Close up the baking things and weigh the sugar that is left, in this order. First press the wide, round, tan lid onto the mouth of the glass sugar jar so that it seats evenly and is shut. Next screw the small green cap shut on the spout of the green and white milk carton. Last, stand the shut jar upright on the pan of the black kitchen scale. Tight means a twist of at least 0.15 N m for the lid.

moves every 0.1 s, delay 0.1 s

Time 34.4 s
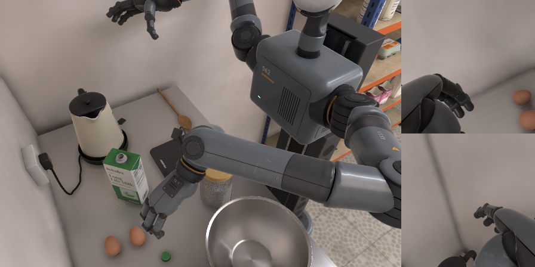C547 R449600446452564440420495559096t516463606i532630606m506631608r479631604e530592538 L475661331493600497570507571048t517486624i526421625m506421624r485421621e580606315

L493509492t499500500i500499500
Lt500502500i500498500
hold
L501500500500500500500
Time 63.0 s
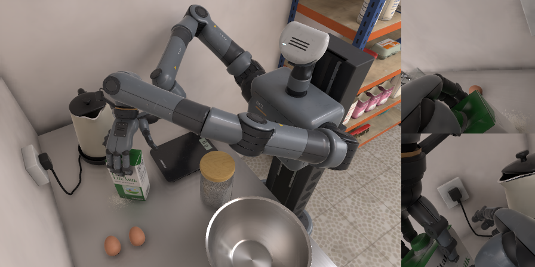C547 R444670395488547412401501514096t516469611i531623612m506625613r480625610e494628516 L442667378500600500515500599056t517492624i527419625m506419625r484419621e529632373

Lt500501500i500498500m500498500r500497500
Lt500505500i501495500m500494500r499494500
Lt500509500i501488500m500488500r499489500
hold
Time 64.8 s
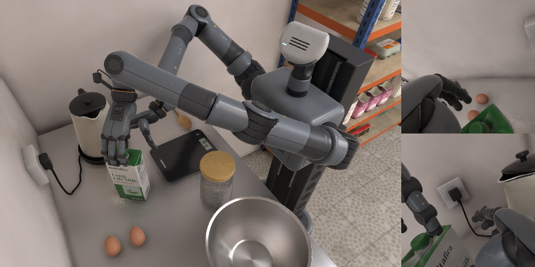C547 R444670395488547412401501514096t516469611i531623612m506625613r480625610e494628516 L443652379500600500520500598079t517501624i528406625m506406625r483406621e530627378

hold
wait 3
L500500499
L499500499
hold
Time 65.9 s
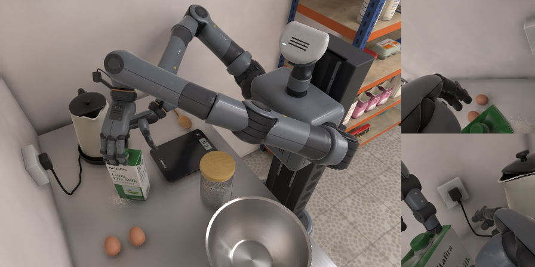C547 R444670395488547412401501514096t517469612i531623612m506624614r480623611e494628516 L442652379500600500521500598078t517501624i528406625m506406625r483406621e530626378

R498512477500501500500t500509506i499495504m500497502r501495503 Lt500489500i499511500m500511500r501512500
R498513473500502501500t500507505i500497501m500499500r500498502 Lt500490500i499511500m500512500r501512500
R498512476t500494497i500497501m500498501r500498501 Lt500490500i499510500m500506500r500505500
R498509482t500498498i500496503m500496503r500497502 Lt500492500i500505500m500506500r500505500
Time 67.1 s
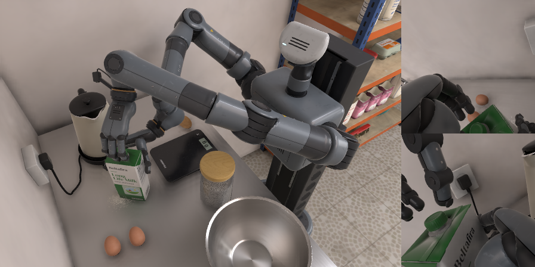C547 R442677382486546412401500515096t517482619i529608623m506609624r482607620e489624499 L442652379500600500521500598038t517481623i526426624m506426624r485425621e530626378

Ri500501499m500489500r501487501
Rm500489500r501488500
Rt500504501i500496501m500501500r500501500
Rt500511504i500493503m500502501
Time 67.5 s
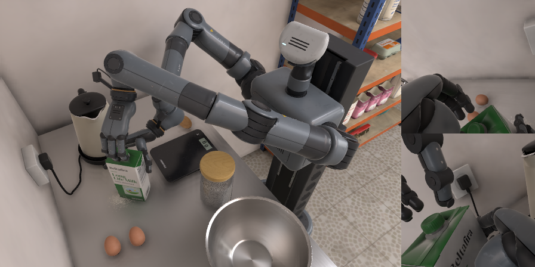C547 R442677382486546412401500515096t517480618i529607623m506595625r483593621e489624499 L442652379500600500521500598040t517482623i526425624m506425624r485425621e530626378

Rt500518505i499490503m500501500 L500500500
Rt500517505i500492502m500497500
Rt500516504i500491502m500495500r500498500
Rt500515503i500491502m500495500r500496500
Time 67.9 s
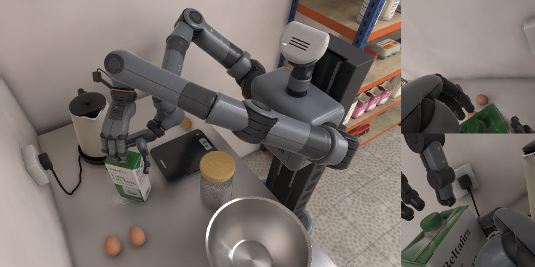C547 R442677381487546412401500515092t517490621i528600625m506596625r483598621e489624499 L442652379500600500521500598040t517482623i526425624m506425624r485425621e530627378

Ri500491502m500496500r500496500 L500500500
Ri500492502m500496500
Rt499514503i500491502
L500500499t500499500r500501500
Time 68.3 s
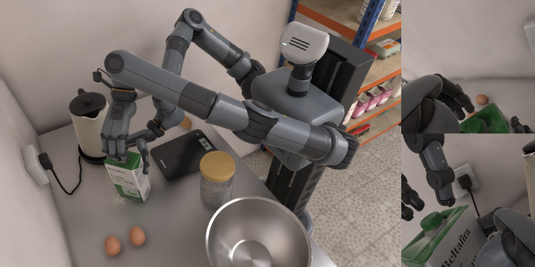C547 R442677381487546412401500515090t517491622i528600625m506594625r483594621e489624499 L443652379500600500521500598040t517482623i526425624m506425624r485425621e530626378

L499502496t500495500i500502500m500501500
L499505493t500499500i500501500
Ri500492502 L499509493
Ri500493502 L499511495
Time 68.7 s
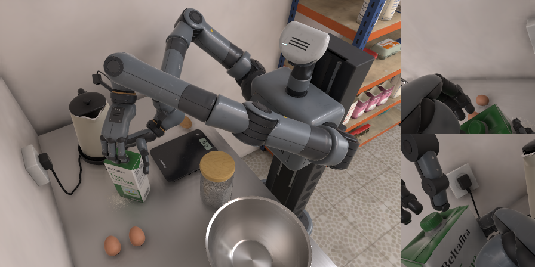C547 R442677382487546412401500515090t516489622i528598626m506594625r483594621e489624499 L442653377500600500521500598036t517479623i526426624m506426624r485426621e531627377

L499509497
L500506499
Rt499516503i500490502m500498500 L500504500
hold
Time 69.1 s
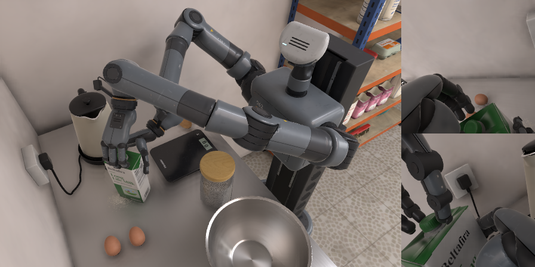C547 R442677382487546412401500515092t516488622i529601625m506593625r483594621e489624499 L442657376500600500521500598037t517480623i526426624m506426624r485426621e530628373

Ri500490502
Ri500490502
Rt499516503i500490502 Lt500498500i500502500m500502500r500503500
Ri500490502 Lt500496500i500504500m500504500r500505500
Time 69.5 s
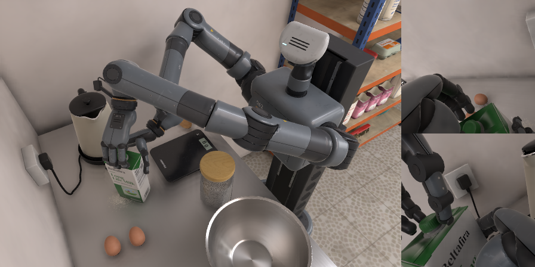C547 R442677382487546412401501515092t516488621i528601625m506593625r483594621e489624499 L442657376500600500521500598037t517480623i526426624m506426624r485426621e530628373

Ri500491502 Lt500496500m500504500r500505500
Ri500491502 Lt500496500i500504500m500504500r500505500
Rt500515503i501491502 Lt500496500i500504500m500504500r500505500
Ri501491502 Lt500501500i500504500m500504500r500505500
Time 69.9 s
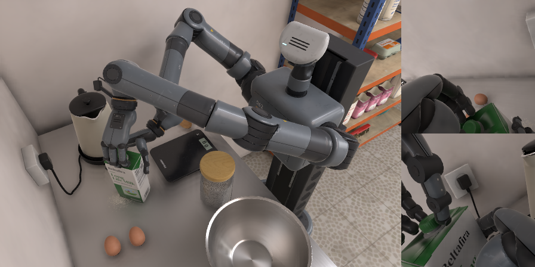C547 R442677382487546412401501515092t516488621i528601625m506593625r483594621e489624499 L442657376500600500521500598029t517476624i526431624m506431624r486432621e530628373

Ri501491502 Li500504500m500504500r500505500
Ri501491502 Li500504500m500504500r500505500
Ri501491502 Li500504500m500504500r500505500
Ri501491502 Li500504500m500504500r500505500
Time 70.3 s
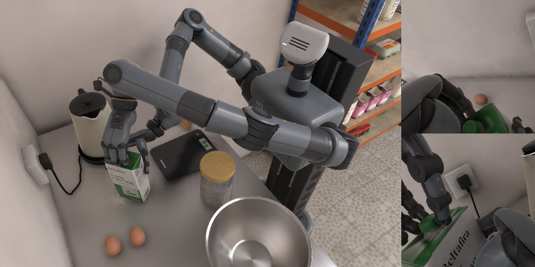C547 R442677382487546412401501515092t516488621i528601625m506593625r483594621e489624499 L442657376500600500521500598025t517478624i525436624m506436624r486438621e530628373

Ri501491502m499499500 Li500504500m500504500r500505500
Ri501491502m499499500 Li500504500m500499500r500506500
Ri501491502m499499500 Lt500498500i500501500m500501500r500502500
Rt500514503i501491502m499499501 Lt501493499i500502499
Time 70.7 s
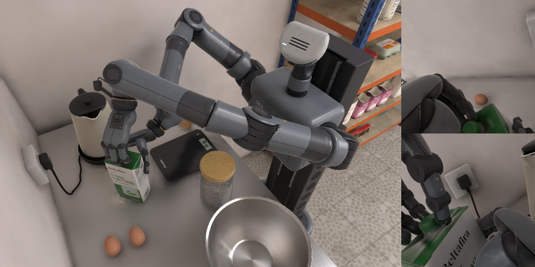C547 R442677382487546412401501515092t516488621i528601625m506593625r483594621e489624499 L442657376500600500521500598023t517478624i525439625m506438625r487445621e530628373

Ri501491502m499499501 Lt501489498i500504498m500503499
Ri501491502m499498500
Ri501491502m499498500 Li500506499m500504499r500501500
Ri501491502m499499500
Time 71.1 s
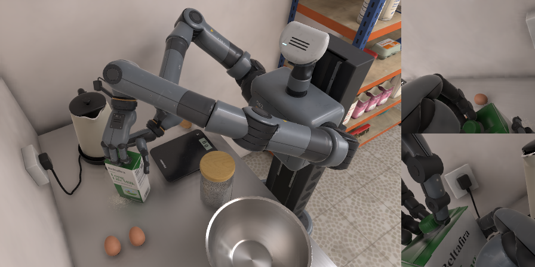C547 R442677382487546412401500515093t516487621i528600625m506593626r483594621e489624499 L442657376500600500521500598020t517475623i525439624m506438625r487444621e530628373

Ri501491502m499499500
Ri501491502m499499500
Ri501491502m499499500
Ri501491502m499499500 L500500500500503500500t501488498i499507498m500505498
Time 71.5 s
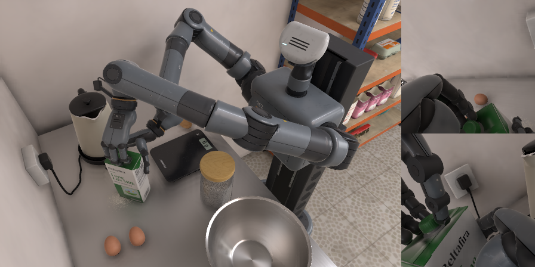C547 R442677382487546412401500515093t516487621i528600625m506593626r483594621e489624499 L442657376500600500521500598020t517476623i525440625m506438625r487445621e530628373

Ri501491502m499499500 L500500500500516500500t502480495i499511496m500507497
Ri501492502m499499500 L500500500501531500500t503471490i499516493m500510495
Ri501492502m499499500 L500499499501543500500t503470489i499518492m500511495
Ri501493501m499499500 L500499500501550500500t503467487i498519492m500512495
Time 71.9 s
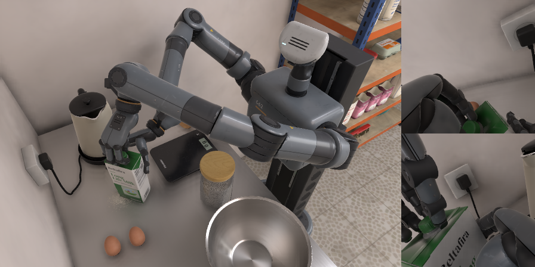C547 R442677382487546412401501515092t516488621i528599626m506593626r483594621e489624499 L442657376500600500543500590018t517474623i525440625m506438625r487445621e534626364

Rt501514503i501494501m499498500 L500499501501554500500t504464485i498520491m500514494
Ri501493501m499498500 L500499502501553500500t504463484i498521490m500515493
Ri501494501m499499500 L501498502501547501500t505463484
Ri501494501m499499500 L501498501501539501500
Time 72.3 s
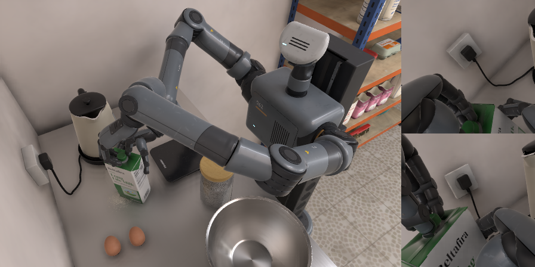C547 R442677382486546412401500515091t515488621i528598626m506592626r483594621e489624499 L442658377500600500596500527017t516473623i525441624m506438625r487445621e541630345

Ri501495501m499499500 L500498500501523500500
Ri501495501m499499500 Lt506465486i498519492m500515493
Ri501495501m499499500 Lt505469488i499517493m500514494
Ri501495501m499499500 Lt505473491i499514495m500512495
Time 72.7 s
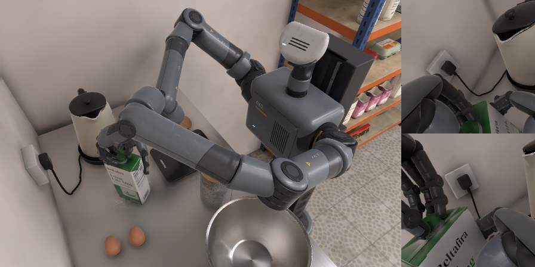C547 R442677381487546412401500515091t516487621i528598626m506593626r483594621e489624499 L442658377500600500600500499017t515473623i525441624m506438625r487445621e542636340

Ri502495501m499499500 L501498500500500501500i499514494
Ri502495501m499499500 Lm500512494
Ri502495501m499499500 L500498500500499500500t502486496i499508497m500506497
Ri502495501m499498500 L500498501500498499500t499500500i500500501m500501500
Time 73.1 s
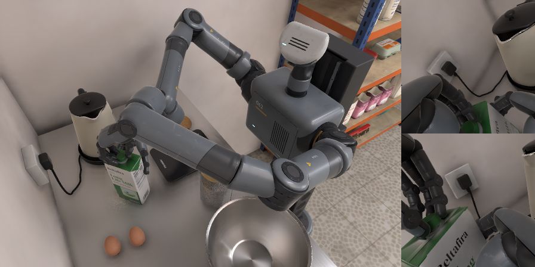C547 R442677381487546412401500515091t516487621i528598626m506593626r483594621e489624499 L442658377499600500600501499017t516473623i525441624m506438625r487445621e542636339

Ri502495501m499498500 L500498501500497500500t500501500i500499500m500499500r500499500
Ri502495501m499498500 L501499501500497500500t500501500i500499500m500498500r500498500
Ri502495501m499498500 L501500500500497500500t500501499i500498499r500497500
Ri502495501m499498500 L500500500500498500500t500502500i500497500m500497500r500496500
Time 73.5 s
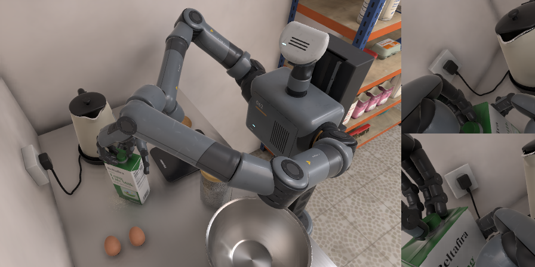C547 R442677382487546412401500515091t515487621i528598626m506593626r483594621e489624499 L442657377500600500600500503022t515476623i525439625m506435625r487444621e542635340

Ri502495501m499498500 L500500499500492500500t501506500i501490500m500491499r499491500
Rt502515503i502495501m499498500 L500500499500481500500i501489500r499488500
Ri502495501m499498500 L500501499499472500500t501502500
Ri502495501m499498500 L499500499499465500500t501499500m500499500r499491500
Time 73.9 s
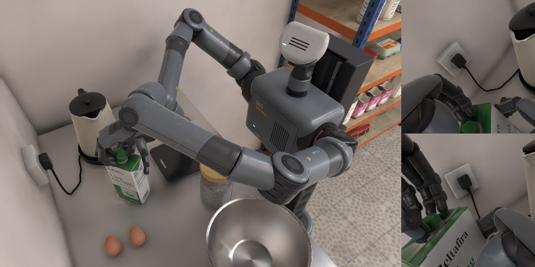C547 R442677381487546412401500515091t516488621i528598626m506593626r483594621e489624499 L442657377499600501597500523036t516481623i526429624m506427624r486433621e542633342

Ri502495501m499498500 L499500499500461500500
Ri502495501m499498500 L499500499500460500500
Ri502495501m499498500 L500500499499463500500
Ri502495501m499498500 L500500499499468500500
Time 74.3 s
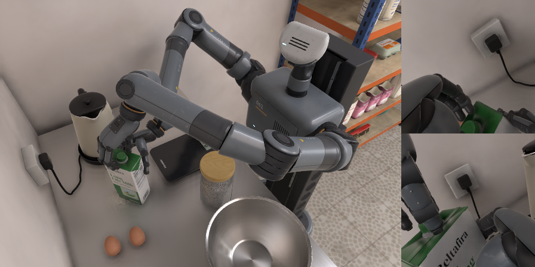C547 R442677381487546412401500515091t516488621i528598626m506593626r483594621e489624499 L442657376499600501570500572036t517480623i526427624m506427625r485427621e538627352

Ri502495501m499498500 L501500499500477500500
Ri502495501m499498500
Rt501514503i502495501m499498500
Ri502495501m499498500 L500500500499500499500
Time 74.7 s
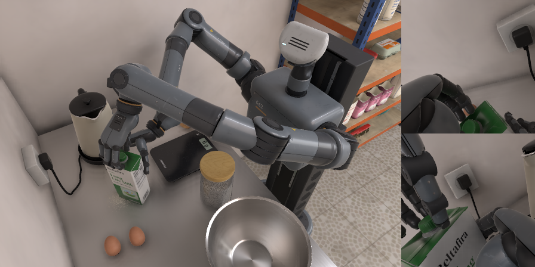C547 R442677382487546412401500515091t516488621i528598626m506593626r483594621e489624499 L442657376499600500548500588036t517480623i526427624m506427625r485426621e535626362

Ri502495501m499498500
Ri502495501m499498500 L500500501500500500500
Ri502495501m499498500
Ri502495501m499498500
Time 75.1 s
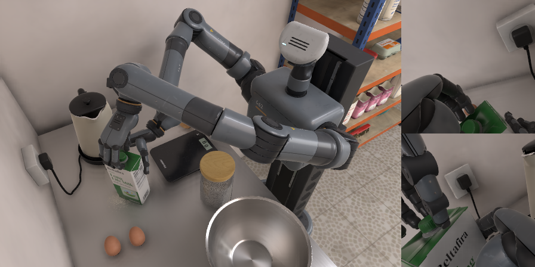C547 R442677382487546412401500515091t516487621i528598626m506593626r483594621e489624499 L442657376500600500548500588036t517480623i526427624m506427625r485426621e534626363

Ri502495501m499498500 Lt500495500i500504500m500505500r500505500
Ri502495501m499498500
Ri502495501m499498500 Lt500495500i500504500m500505500r500505500
Rt501515503i502495501m499498500 Lt500496500i500504500m500505500r500505500
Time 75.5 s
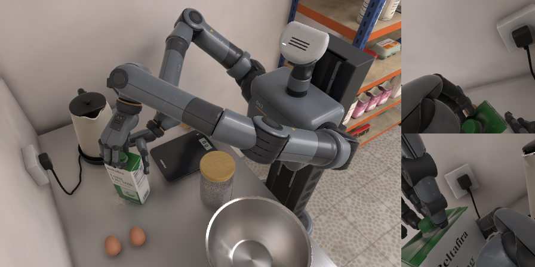C547 R442677382487546412401500515091t516487621i528598626m506593626r483594621e489624499 L442657376500600500548500588028t517476623i526430624m506431625r485431621e534626363

Ri502495501m499498500 L500500499t500497500i500504500m500505500r500505500
Ri502495501m499498500 Lt500497500i500504500m500505500r500506500
Ri502496501m499498500 Lt500502500i500504500m500500499r501506500
Ri502496501m499498500 Li500504500m500499499r501506500
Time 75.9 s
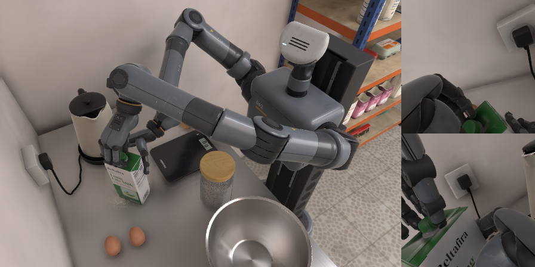C547 R442677381487546412401500515091t516488621i528598626m506593626r483594621e489624499 L442657376500600500548500588023t517474624i525434624m506435625r486436621e534626363

Ri502496501m499498500 Lt500501500i500504500r501506500
Rt501516504i502493501m499492500r500498500 Lt500498500i500499500r500501500
Rt501520505i502489500m499492500r501493500 Lt501486497i500506498m500504499
Ri502490500m499492500 Lt502480495i499509497m500506499
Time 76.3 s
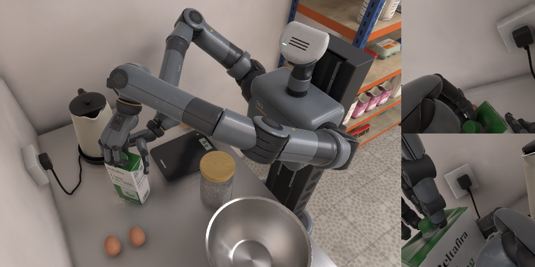C547 R442677382487546412401500515090t516488622i528597626m506592626r483593621e489624499 L442657376500600500548500588022t517475624i525437625m506434624r486442621e534626363

Ri502491499m499494499 L500500500500507500500m500506498
Rt501521505i502492499m499495499 L500500500500521500500t502481494i499511496m500508497
Rt502520505i502494499m499494500 L500500500501533500500t503478492i499514495m500510496
Ri502493500m499493500r500497500 L501500501501541500500t503474490i499516494m500511496
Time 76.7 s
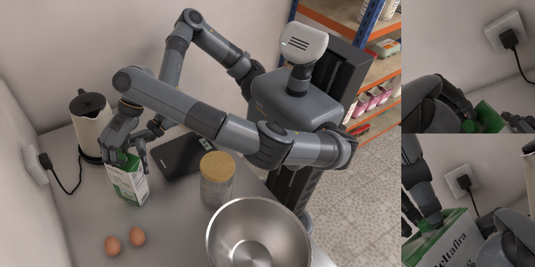C547 R442677382487546412401500515088t515488622i528595626m506592626r484588621e489624499 L441657376500600500560500580018t517471623i525438624m506434624r486441621e536626358

Ri502492500m499493499 L501500502500546500500t504470488i499517493m500512496
Ri502492500m499492499r500497500 L501500502500548500500t504468486i498519492m500514495
Ri502492501m499493500r500498500 L501499502501545500500t505467485m500515494
Rt501513502i499490501m500495499r500498500 L502500502501539500500t506464484i498518493m500518493r500501500
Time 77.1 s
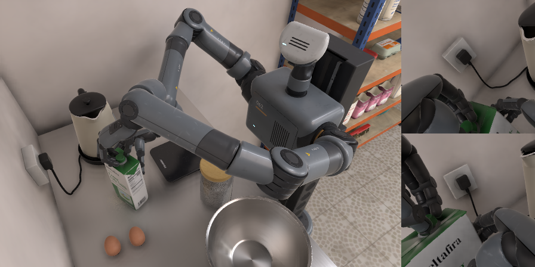C547 R442677382486546413401500516074t516500625i528593625m506588625r484586621e489624499 L442657377500600499598500518015t516469623i525442623m506433625r486441621e542631343

Ri499489501m500495499r500498500 L501500501501527500500r500502500
Rr500498500 L500500501501512500500
Rt501507501i499492501r500500499 L500500502501503500500
Rt502500500i500495501m500498500r500501500
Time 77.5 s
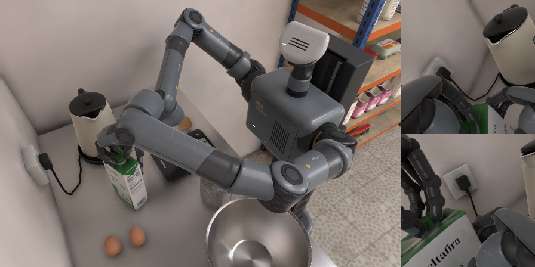C547 R442677382486546412401500516066t516506626i528591625m506586624r484584621e489624499 L442657377499600500599501486005t518464622i524449621m506434625r486442621e542638339

R502500498501500500500t501494499r500499500 Lt504473485i499514494m500510497r501507497
Ri500501499m500501500r500499500 Lt505475486i499516493
R500500500 Li499517492m500505499
Rt500500499m500503500r499506500 Lt506474485i499518492m500506498
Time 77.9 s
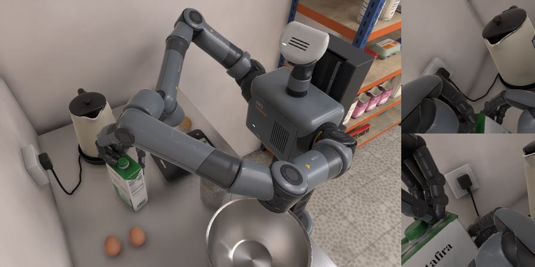C547 R442677381486547413401500516068t517502626i527587625m506585624r484583621e489624499 L442657377499600500599501486000t516455619i524448622m506448621r487447619e542638339

Rt500503500i500498500
Rt500493498i500502500m500505500r499506500 Lt506473485i498519492m500506498
Rt500497498i500503500 Li498519491m500507498
L500499500t505478488i499516492m500505498r500501500
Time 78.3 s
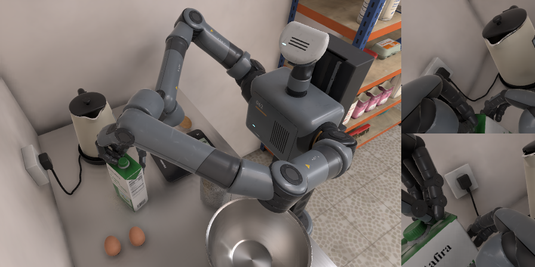C547 R442677381486547413401500516072t517500625i527588625m506589624r484589621e489624499 L442657377499600500599501486000t516455620i524449623m506449622r487448619e542638339

R500500503t500502499 L500492500500498500500t503489494i500506497m500498500r500495501
R499500504t500502500i500499500m500499500 L501488500500497500500t501511501i501488501m500489501r499485502
R500499503t500510501i500495500m500497500 L501492501t500528503i502477502m500477503r498481502
Rt500502500i500501500m500500501 Lt500528503i502480502r499486501
